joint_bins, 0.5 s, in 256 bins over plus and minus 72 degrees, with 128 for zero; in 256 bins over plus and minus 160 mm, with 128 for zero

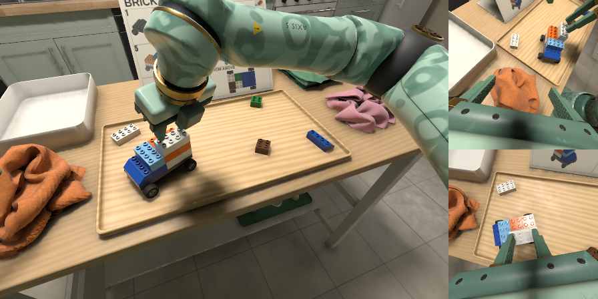R joints 112 28 -79 112 -139 106 27, 552 -45 122, 42 18 -89, 40 -92 0, 36. L joints 109 65 -75 106 -93 83 -49, 562 233 150, 26 -56 -79, -91 -40 -1, 110. Torso joints 167. Base. Head -21 45. Camera 225 -28 380, 66 -25 -71, -35 -94 0

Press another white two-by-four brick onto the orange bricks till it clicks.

136 115 120 95 150 145 102 83 128 128 128 128 128 128 128 255 128 128 128 128 128 128
